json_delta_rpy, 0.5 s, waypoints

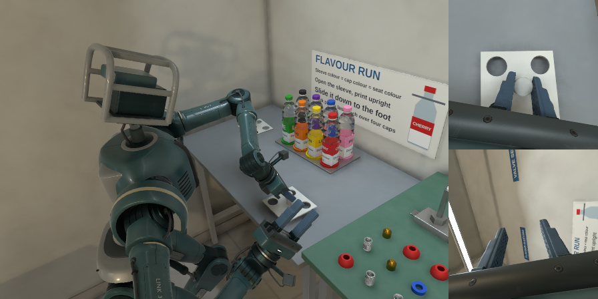R 411 -275 256, 75 17 63, 62 14 -77, 50. L 456 8 57, 57 8 -82, 12 -99 -1, 25. Base. Camera 224 -805 788, 4 85 -53, 98 -12 -13

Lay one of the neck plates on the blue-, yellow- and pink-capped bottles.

{"right": {"position": {"x": -0.1, "y": 0.0, "z": 0.1}}, "left": {"position": {"x": 71.2, "y": 69.6, "z": 160.2}, "rotation": {"roll": -0.1, "pitch": 0.3, "yaw": 1.6}, "grip": 0.00}}
